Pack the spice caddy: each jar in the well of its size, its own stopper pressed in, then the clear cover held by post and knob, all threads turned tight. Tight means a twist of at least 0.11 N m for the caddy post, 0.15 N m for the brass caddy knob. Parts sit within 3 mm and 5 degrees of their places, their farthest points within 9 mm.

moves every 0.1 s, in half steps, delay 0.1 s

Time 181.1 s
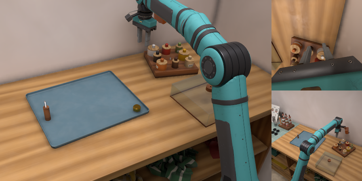C537 R514659557501600500431500572037

R405494386501460502500
R405496386498460501500
R405496386498460501500
R403498387498460501500
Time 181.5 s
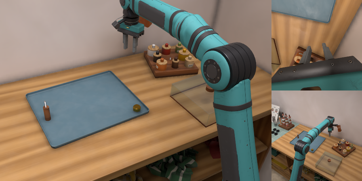C537 R496659537501600500415501552037

R403496387501460502500
R405496386501460502500
R405496386500458500500
R405496386498458501500
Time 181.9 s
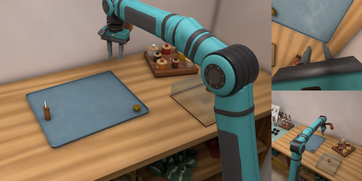C537 R480659519500600501405500532037

R403498387498460501500
R403498387498460501500
R404496385501460502500
R404496385501460502500
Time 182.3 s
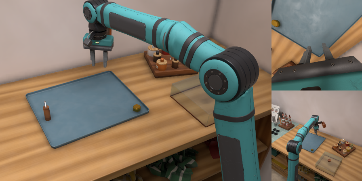C537 R467659503501600500401501512037

R405496386499460503500
R403498387498460501500
R403498387498460501500
R403498387500460500500
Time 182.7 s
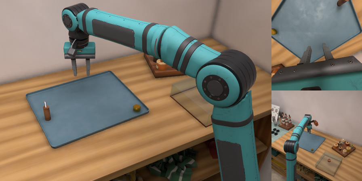C537 R451659485500600500401500489037

R405498386500460500500
R405498386498462501500
R407500390498466501500
R419504404498476501500
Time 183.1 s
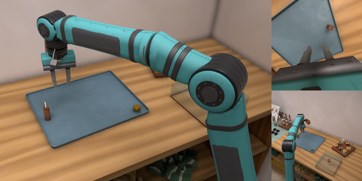C537 R435659467501600500405501468037

R436508422499484503500
R459512449
R477512471
R491508487
